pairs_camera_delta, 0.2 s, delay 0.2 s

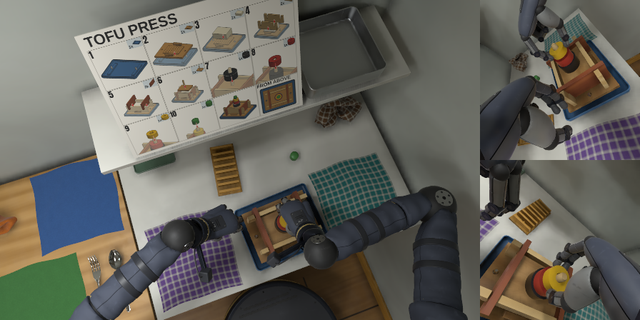R 130 166 1015, 2 28 96, -33 -90 27, 35, tips 15 21 124, 24 70 125, 6 71 125, -10 42 56, -22 42 51. L -38 194 1005, -1 30 96, -90 42 -14, 26, tips 15 -27 124, 24 -67 126, 7 -67 125, -10 -40 66, -22 -39 59. Base. Camera 1180, 1 -30 -96

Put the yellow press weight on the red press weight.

R: position x=+0 y=+2 z=+5 grip=-2 thumb thumb_x=+0 thumb_y=-1 thumb_z=+0 index index_x=+0 index_y=+1 index_z=+1 middle middle_x=+0 middle_y=+1 middle_z=+0 ring ring_x=+0 ring_y=+0 ring_z=+0 little little_x=+1 little_y=+0 little_z=+0 | L: position x=+0 y=+0 z=+0 grip=-1 thumb thumb_x=+0 thumb_y=+0 thumb_z=+0 index index_x=+0 index_y=+0 index_z=+0 middle middle_x=+0 middle_y=+0 middle_z=+0 ring ring_x=+0 ring_y=+0 ring_z=+0 little little_x=+0 little_y=+0 little_z=+0
